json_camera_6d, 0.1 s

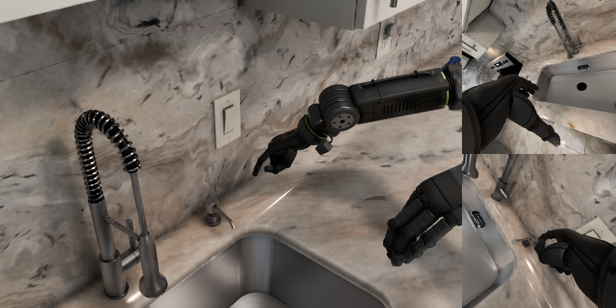R 106 46 1021, -2 83 55, -94 -20 27, 0, tips 28 66 80, 24 92 102, 4 34 54, -8 31 49, -18 32 45. L 224 96 518, 3 85 53, 100 -4 1, 81, tips 13 10 103, 18 -89 104, 3 -90 105, -11 -90 102, -24 -88 86. Camera 760, -3 -85 -53
{"right": {"position": [0.106, 0.046, 1.021], "rotation": [-0.342, 0.511, -0.788, -0.939, -0.205, 0.275], "gripper": 0.000, "thumb": [0.028, 0.066, 0.080], "index": [0.024, 0.092, 0.102], "middle": [0.004, 0.034, 0.054], "ring": [-0.008, 0.031, 0.049], "little": [-0.018, 0.032, 0.045]}, "left": {"position": [0.224, 0.096, 0.518], "rotation": [-0.028, -0.531, 0.847, 0.999, -0.039, 0.009], "gripper": 0.081, "thumb": [0.013, 0.010, 0.103], "index": [0.018, -0.089, 0.104], "middle": [0.003, -0.090, 0.105], "ring": [-0.011, -0.090, 0.102], "little": [-0.024, -0.088, 0.086]}}

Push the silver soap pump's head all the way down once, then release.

{"right": {"position": [0.053, 0.064, 1.059], "rotation": [-0.422, 0.495, -0.759, -0.905, -0.269, 0.328], "gripper": 0.000, "thumb": [0.028, 0.066, 0.080], "index": [0.024, 0.093, 0.102], "middle": [0.004, 0.034, 0.054], "ring": [-0.008, 0.031, 0.049], "little": [-0.018, 0.031, 0.046]}, "left": {"position": [0.225, 0.096, 0.518], "rotation": [-0.028, -0.532, 0.846, 0.999, -0.039, 0.009], "gripper": 0.081, "thumb": [0.013, 0.010, 0.103], "index": [0.018, -0.089, 0.104], "middle": [0.003, -0.090, 0.105], "ring": [-0.011, -0.090, 0.102], "little": [-0.024, -0.088, 0.086]}}
